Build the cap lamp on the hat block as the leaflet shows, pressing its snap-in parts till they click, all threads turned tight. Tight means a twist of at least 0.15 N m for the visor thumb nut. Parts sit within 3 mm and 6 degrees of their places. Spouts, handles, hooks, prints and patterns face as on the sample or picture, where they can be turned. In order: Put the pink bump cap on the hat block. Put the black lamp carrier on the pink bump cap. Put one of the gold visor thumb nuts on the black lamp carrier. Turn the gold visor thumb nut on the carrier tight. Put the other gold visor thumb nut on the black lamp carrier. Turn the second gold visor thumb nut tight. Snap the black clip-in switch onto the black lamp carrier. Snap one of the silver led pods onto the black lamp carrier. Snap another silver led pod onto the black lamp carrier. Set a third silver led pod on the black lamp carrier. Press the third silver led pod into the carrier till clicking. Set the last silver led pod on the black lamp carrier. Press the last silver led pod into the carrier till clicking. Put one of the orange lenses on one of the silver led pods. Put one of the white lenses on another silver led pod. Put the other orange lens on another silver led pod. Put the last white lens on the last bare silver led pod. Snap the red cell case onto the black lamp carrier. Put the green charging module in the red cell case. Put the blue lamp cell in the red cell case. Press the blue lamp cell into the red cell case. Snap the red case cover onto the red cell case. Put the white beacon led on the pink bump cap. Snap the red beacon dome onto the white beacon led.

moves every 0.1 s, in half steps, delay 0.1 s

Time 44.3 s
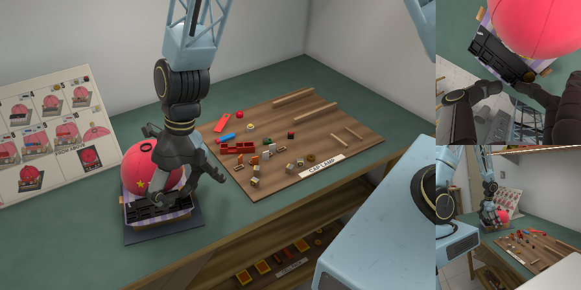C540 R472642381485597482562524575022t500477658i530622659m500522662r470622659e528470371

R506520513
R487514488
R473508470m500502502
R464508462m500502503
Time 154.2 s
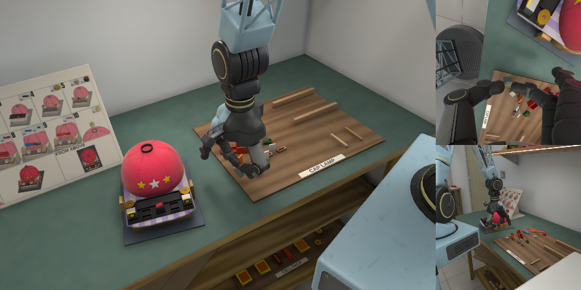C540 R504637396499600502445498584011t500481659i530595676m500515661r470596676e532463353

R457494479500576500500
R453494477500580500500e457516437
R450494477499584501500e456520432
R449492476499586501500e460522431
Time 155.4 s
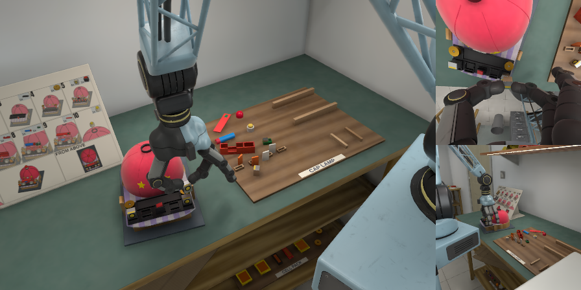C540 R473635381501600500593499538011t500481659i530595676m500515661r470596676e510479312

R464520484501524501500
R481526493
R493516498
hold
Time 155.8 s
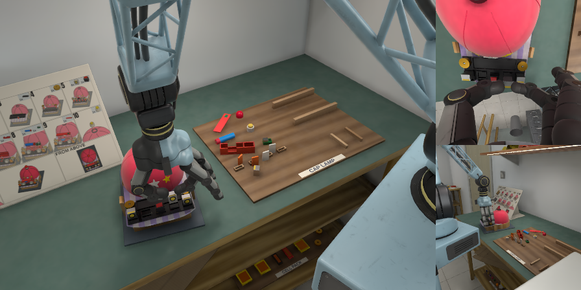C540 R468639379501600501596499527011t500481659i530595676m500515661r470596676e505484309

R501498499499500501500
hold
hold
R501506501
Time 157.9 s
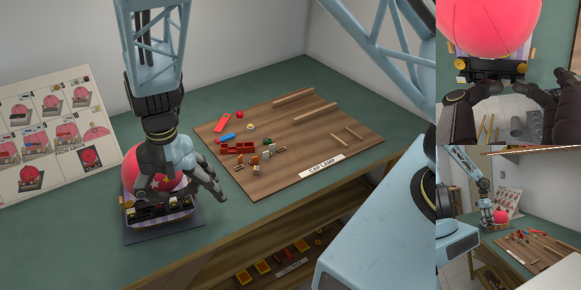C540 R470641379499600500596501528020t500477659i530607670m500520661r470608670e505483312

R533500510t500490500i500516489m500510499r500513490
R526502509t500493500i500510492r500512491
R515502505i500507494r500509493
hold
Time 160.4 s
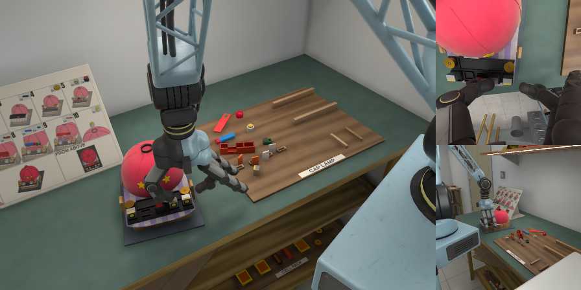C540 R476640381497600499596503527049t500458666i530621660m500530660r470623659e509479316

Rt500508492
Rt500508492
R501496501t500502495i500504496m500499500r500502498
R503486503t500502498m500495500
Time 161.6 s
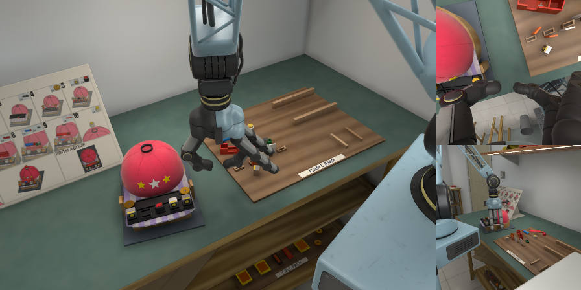C540 R500636399499600500600501501022t500474658i530623658m500519659r470621660e511476328

R592530568500530497500t500504498i500500499m500495498r500502498
R580532560500526497500t500502500i500501499m500500501r500503497
R561534547500518497500t500501499m500499500
R538536528500510497500t500504499i500500499m500495498r500501499
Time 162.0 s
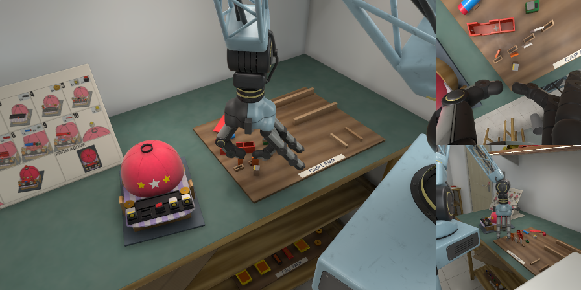C540 R516643411500600499599500483016t500478658i530621660m500517660r470620661e506480343

R519532515t500501500i500504496m500501500r500503497
R507520505m500503501r500505496
R501506501i500505496m500504502r500505496
Ri500505496r500505496
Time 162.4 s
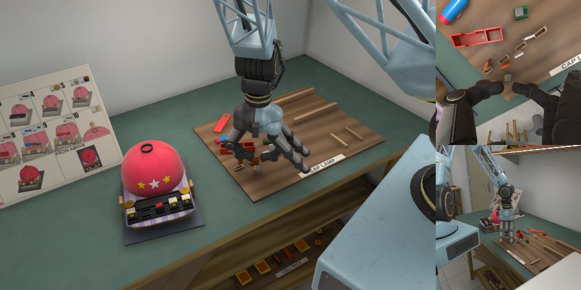C540 R518647413501600499598499482015t500480657i530621661m500518659r470621661e504483348

Rr500503497
hold
R500508500r500502498
R500524500r500504496
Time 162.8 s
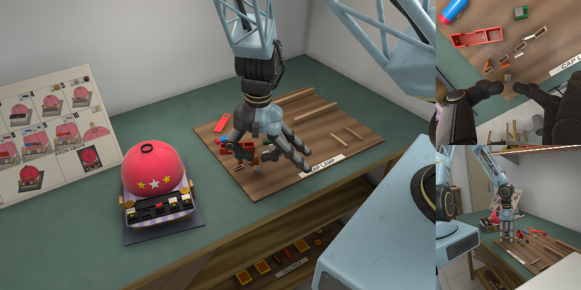C540 R518647413501600499598499482016t500479657i530623658m500519660r470622660e503483348

R501534501r500504496
R500532503
R500524500r500504496
R500518500r500503497
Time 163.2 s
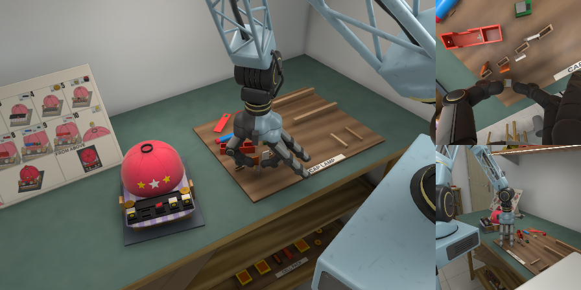C540 R518654413501600499598499482016t500479657i530623658m500519660r470622660e500487353

R500510500
hold
R500500500
hold
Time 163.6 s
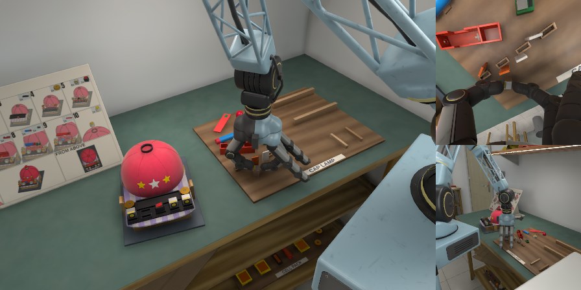C540 R518655413501600499598499482016t500479657i530623658m500519660r470621660e500488354

Rr500503497
Rt500502500m500498500r500504497
Rt500505500m500495500
Rm500495500
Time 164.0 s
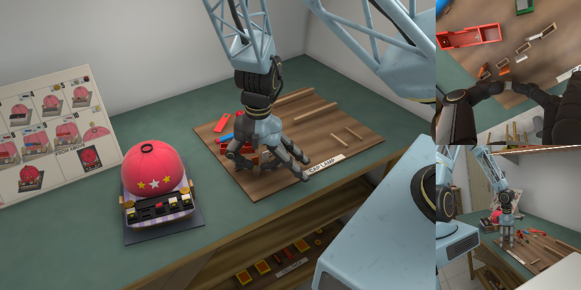C540 R518655414501600499598499482012t500481657i530623658m500517660r470623658e500488354

Rt500504500m500495500
Rt500499500m500499499
Rt500500499i500500499m500497498r500499501
R500498500t500501498i500497502m500495497r500494505
R500486500i500496503r500493506e502494485
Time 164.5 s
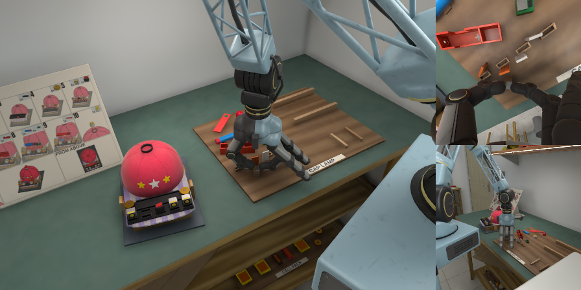C540 R518655414501600499598499482008t500482657i530621660m500514659r470624658e500487354

R501472499t500503498i500497502m500495498r500492506
R510460496501500501500t500504499i500498501r500492506
R523458493501500504500t500505498i500499501m500494497r500492506
R539474490501500504500i500499501m500493497r500492505
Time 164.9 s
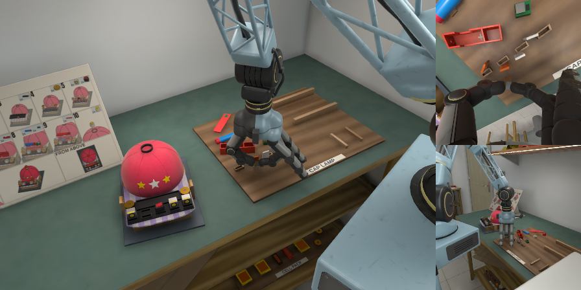C540 R519649413500600500598500482008t500482658i530611668m500513660r470614665e505482350

R545498487501500504500i500499500r500492505
R535520491500500503500i500498501r500492505
R517528495i500498501r500492505
R506522498i500494503r500492504
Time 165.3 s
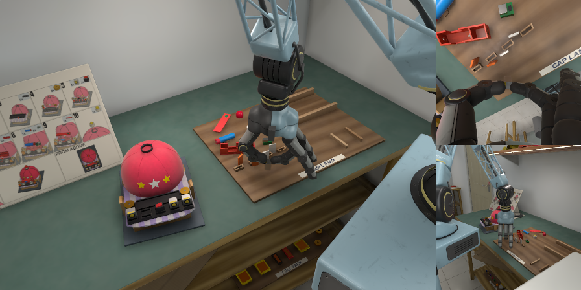C540 R527649411497600500598503482008t500482658i530608670m500513660r470604672e509480356

hold
R500500500t500505497i500494503
Ri500494503r500497501
Ri500494503r500497501
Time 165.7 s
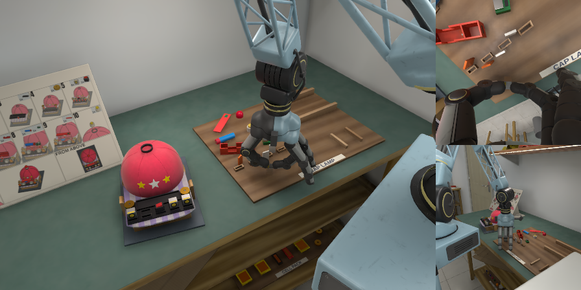C540 R527651411497600500598503482008t500482658i530602673m500513660r470597675e508481357

R500504500
R500510500i500496502
R500516500500500497500
R500516500e479518503
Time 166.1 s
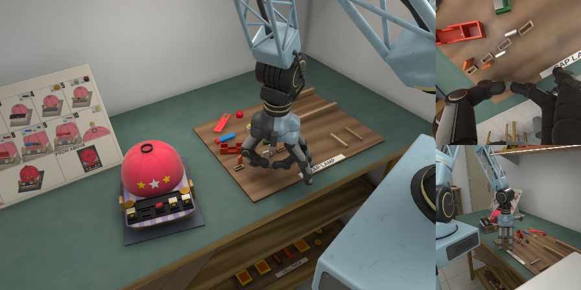C540 R527652411497600500598503482008t500482658i530596676m500513660r470595676e506482358

R500512500
R500508500
hold
R500502500
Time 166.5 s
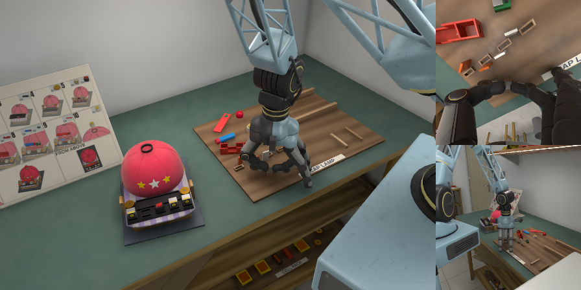C540 R527655411498600500598502482008t500482658i530595676m500513660r470595676e504484359

hold
hold
R500500500t500504498m500495498
R500498500t500501499m500498499
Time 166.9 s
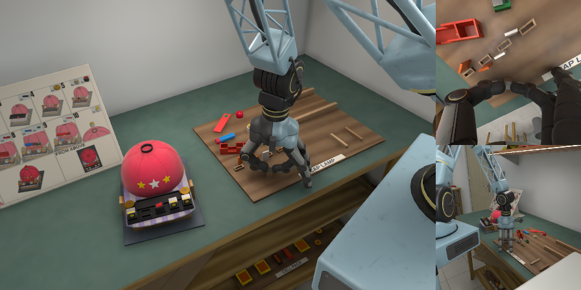C540 R527655411498600500598502482008t500482658i530595676m500513660r470595676e504484359

R500494500t500499500m500501500
R501488499
R501476499500498500500t500498500
R501468501500494500500t500496500i500512493m500505500r500512494
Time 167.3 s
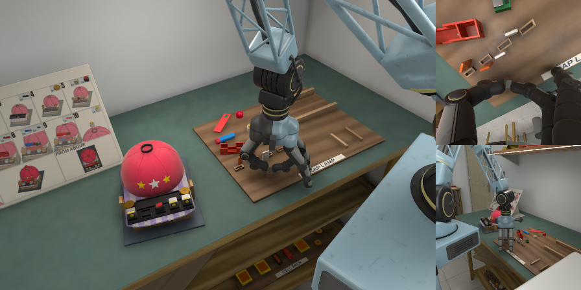C540 R527653411498600500598502482009t500482658i530595676m500514660r470595676e506482357

R500470500499478499500t500495500i500517491m500506500r500517491
R500478500499458496500t500497500i500522486r500517490
R499484501500432494500i500516489m500503500r500516489e518484490
R499482501500414494500i500511491r500513490e525480492
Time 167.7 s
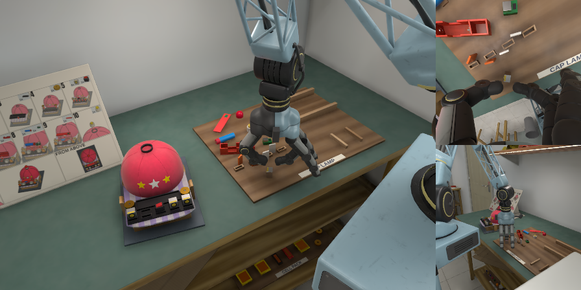C540 R527648411500600500600500503018t500478658i530615665m500519660r470612667e510478354

R500480500502398493500i500507494r500510492e534474494
R500478500505392493500e543466497
R500482500506392495500e547466504
R497488500506398495500e549468513
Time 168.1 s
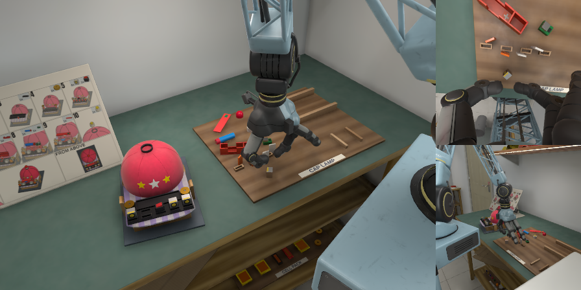C540 R527643411504600503573495568020t500477658i530624658m500520660r470624658e518471354

R499498501504412496500e545476524
R500508500504432499500
R501520501503458500500
R500524500501480499500
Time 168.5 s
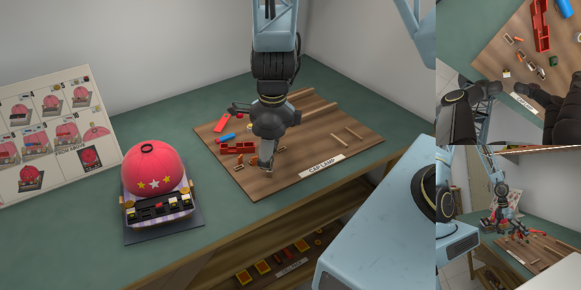C540 R526644411503600508524492597020t500477658i530624658m500520660r470624657e526468361

R500518500
hold
hold
hold
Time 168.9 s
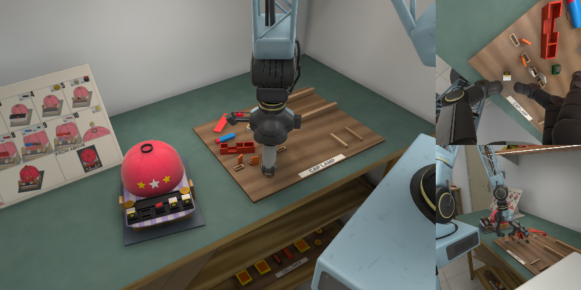C540 R526647411503600508519491598020t500477658i530624658m500520660r470624657e525469363

hold
R500516500
R499530501
R500536503500498500500
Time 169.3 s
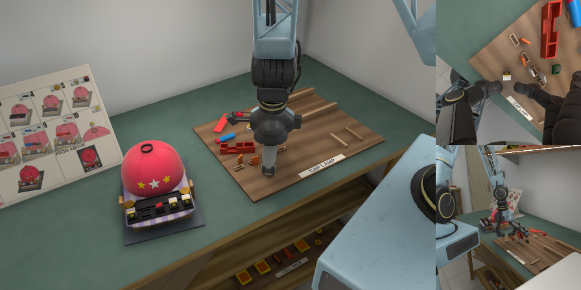C540 R526649411503600508520491598020t500477658i530624658m500520660r470624657e525471368

R500528503
R501520501
R500514500
hold
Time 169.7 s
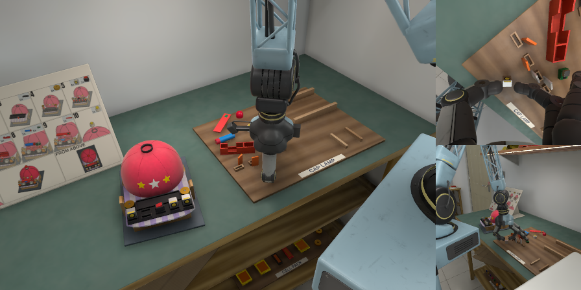C540 R526654412503600508519491598020t500477658i530624658m500520660r470624657e526473376

hold
hold
Rt500504500m500497500
Rt500505500m500495500
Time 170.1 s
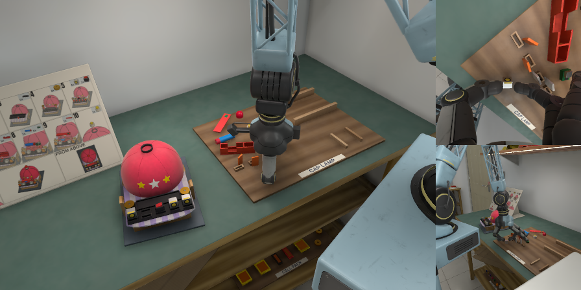C540 R526655411503600508519491598020t500477658i530624658m500520660r470624657e526473376

R500500500t500505500
Rt500504500m500495500
Rt500500501m500499500
Rt500501498i500499501m500495497r500499501
Rt500504496i500494505m500490494r500494505
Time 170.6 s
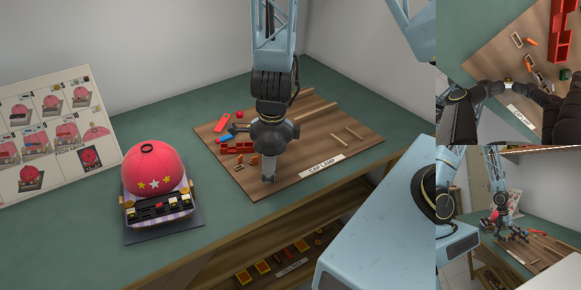C540 R526655411503600508519491598011t500482658i530624657m500516661r470624657e526473376

Rt500507495i500493506m500486492r500493506
R500492500i500492506r500492506
R500474500t500509496i500492506m500486493r500492506
R495456494500496500500i500492506r500492506
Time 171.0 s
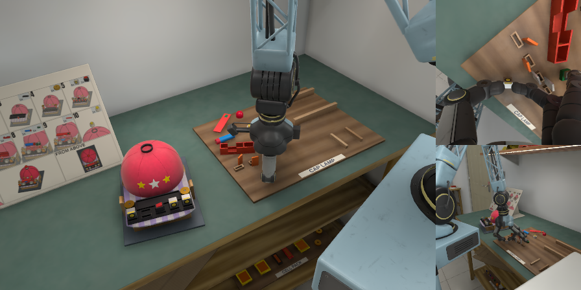C540 R526654412503600508519491598011t500481658i530616664m500516660r470616664e526472373

R487442485500488500500i500492505r500492505e513466419
R477436477500478500500i500492505r500492505
R465434464500456500500i500492505r500492505
R449438449497434500500i500492505r500492505e551460425
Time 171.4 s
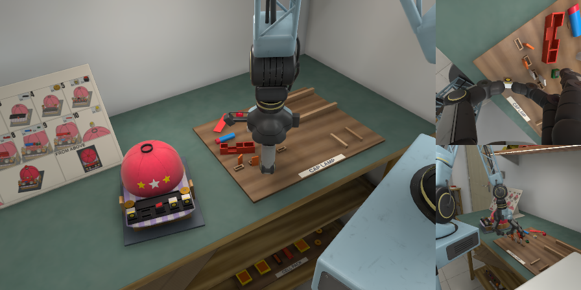C540 R523642409501600509508491599011t500481658i530606671m500516660r470606670e531464356

R436446440499422499500r500492504e552464441
R428454441499420499500e542474451
R418462441499420499500
R413468444497422500500r500497501
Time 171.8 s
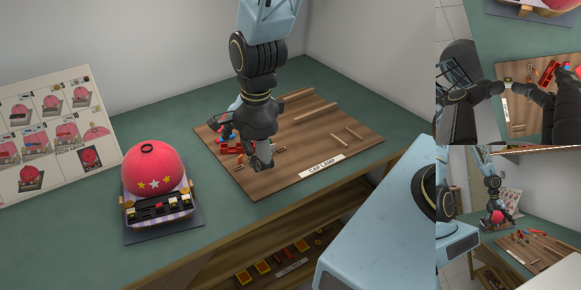C540 R510631397497600507455492589011t500481658i530600675m500516660r470597675e540458345

R408472448497424500500
R404474452497424500500
R396478456499426499500
R393484461499428499500
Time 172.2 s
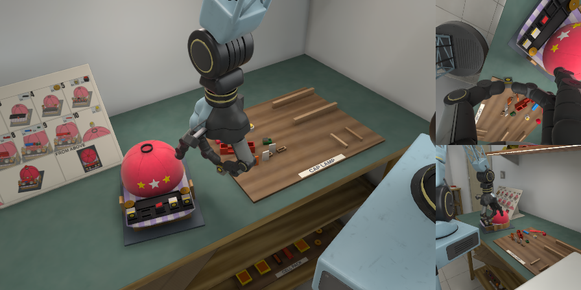C540 R491625386495600504415494553011t500481658i530599675m500516660r470595676e541458343

R389492465497428500500
R387500469499430501500
R387512472499432501500
R394528474500438500500e430540514
